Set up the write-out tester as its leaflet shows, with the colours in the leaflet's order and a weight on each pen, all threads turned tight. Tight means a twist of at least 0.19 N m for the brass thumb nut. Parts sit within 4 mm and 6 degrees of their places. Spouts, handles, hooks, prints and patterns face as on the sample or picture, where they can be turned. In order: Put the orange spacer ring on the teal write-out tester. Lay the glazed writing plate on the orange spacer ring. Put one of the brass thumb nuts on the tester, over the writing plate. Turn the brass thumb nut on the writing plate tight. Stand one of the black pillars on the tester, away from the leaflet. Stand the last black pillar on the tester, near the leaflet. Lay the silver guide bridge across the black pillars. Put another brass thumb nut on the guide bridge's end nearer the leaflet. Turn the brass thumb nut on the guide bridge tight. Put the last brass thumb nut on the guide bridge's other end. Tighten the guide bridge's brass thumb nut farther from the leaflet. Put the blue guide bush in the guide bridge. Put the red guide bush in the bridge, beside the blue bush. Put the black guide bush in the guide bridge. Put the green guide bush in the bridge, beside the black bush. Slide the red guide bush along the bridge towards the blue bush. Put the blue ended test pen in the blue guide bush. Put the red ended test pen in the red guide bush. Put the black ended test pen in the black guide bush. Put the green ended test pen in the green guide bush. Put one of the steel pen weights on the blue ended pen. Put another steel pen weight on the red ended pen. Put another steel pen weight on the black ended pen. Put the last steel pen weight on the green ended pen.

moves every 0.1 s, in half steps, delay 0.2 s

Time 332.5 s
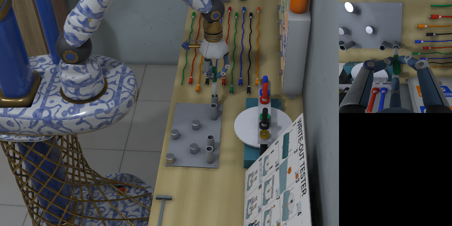C543 R522787600501600500561499580009t500489646i513507646m489506646e457676588

R545466441500510500500
R553462430500512500500
R560462424500514500500
R561462422500514500500
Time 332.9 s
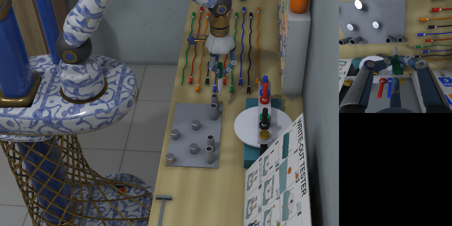C543 R530779590501600500565500576009t500489646i513507646m489506646e459678585

R561464422500514500500
R559466422500512498500
R559468422500512498500
R558468424498514500500
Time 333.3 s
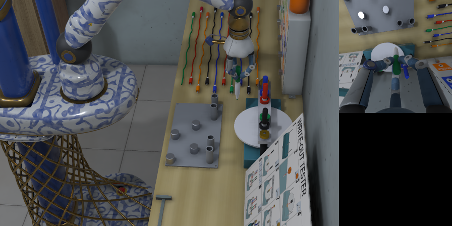C543 R543771574500600500573500569009t500489646i513507646m489506646e467684579

R551474434498512500500
R543482444500508498500
R532494458500506498500
R522506471500506498500
